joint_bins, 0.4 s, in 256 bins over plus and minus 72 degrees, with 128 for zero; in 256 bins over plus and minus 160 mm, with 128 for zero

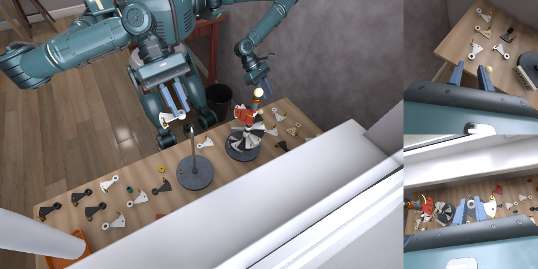R joints 102 49 -78 116 -114 87 65, 525 -179 305, 71 2 -71, 2 -100 -1, 18. L joints 99 57 -125 135 -155 77 110, 444 249 66, 70 17 -69, 25 -97 1, 33. Torso joints 302. Base. Camera 833 -307 677, -49 29 -82, 53 85 -1

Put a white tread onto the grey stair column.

126 122 127 116 125 124 123 0 128 128 128 128 128 128 128 75 128 128 128 128
